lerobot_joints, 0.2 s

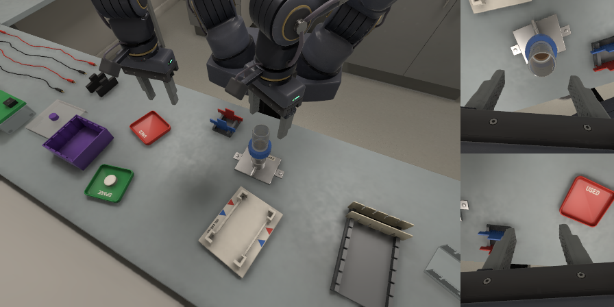R joints -26 17 -23 103 -15 63 13, 427 -220 195, 0 0 -100, -4 -100 0, 54. L joints -8 34 30 91 -34 74 -168, 446 45 199, -1 0 -100, -60 -80 0, 80. Torso joints 528. Base. Camera 771 76 579, -50 -19 -85, -28 96 -6
{"right_j1.pos": -25.9, "right_j2.pos": 17.2, "right_j3.pos": -23.2, "right_j4.pos": 102.6, "right_j5.pos": -14.8, "right_j6.pos": 63.4, "right_j7.pos": 12.7, "right_grip.pos": 49, "left_j1.pos": -8.0, "left_j2.pos": 34.5, "left_j3.pos": 29.7, "left_j4.pos": 91.4, "left_j5.pos": -34.1, "left_j6.pos": 74.0, "left_j7.pos": -167.9, "left_grip.pos": 73, "t1.pos": 528.0, "forward.pos": 0.0, "left.pos": 0.0, "turn_left.pos": 0.0}

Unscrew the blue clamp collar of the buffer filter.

{"right_j1.pos": -25.9, "right_j2.pos": 17.2, "right_j3.pos": -23.2, "right_j4.pos": 102.6, "right_j5.pos": -14.8, "right_j6.pos": 63.4, "right_j7.pos": 12.7, "right_grip.pos": 49, "left_j1.pos": -3.6, "left_j2.pos": 39.1, "left_j3.pos": 39.4, "left_j4.pos": 89.9, "left_j5.pos": -40.3, "left_j6.pos": 77.2, "left_j7.pos": -172.8, "left_grip.pos": 73, "t1.pos": 528.1, "forward.pos": -0.1, "left.pos": 0.0, "turn_left.pos": 0.0}
